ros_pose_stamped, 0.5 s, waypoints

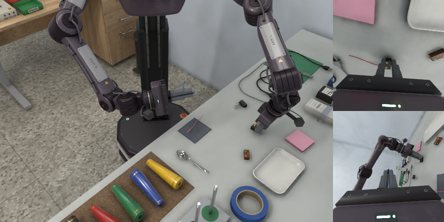R 534 98 205, -6 99 12, 28 13 -95, 4. L 555 378 24, -19 -15 -97, 63 -77 -1, 17. Camera 1262 -36 850, -71 6 -70, 8 100 0
right_pose: {position: {x: 0.5338, y: 0.0977, z: 0.2048}, orientation: {x: -0.652, y: -0.116, z: -0.086, w: 0.744}}
right_gripper: {position: 0.0038}
left_pose: {position: {x: 0.5547, y: 0.3778, z: 0.0236}, orientation: {x: 0.934, y: 0.335, z: -0.116, w: 0.037}}
left_gripper: {position: 0.0174}

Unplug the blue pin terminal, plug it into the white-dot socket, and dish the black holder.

right_pose: {position: {x: 0.5339, y: 0.0977, z: 0.2048}, orientation: {x: -0.652, y: -0.116, z: -0.086, w: 0.744}}
right_gripper: {position: 0.0004}
left_pose: {position: {x: 0.5600, y: 0.3375, z: 0.1079}, orientation: {x: 0.846, y: 0.420, z: -0.183, w: 0.272}}
left_gripper: {position: 0.0005}
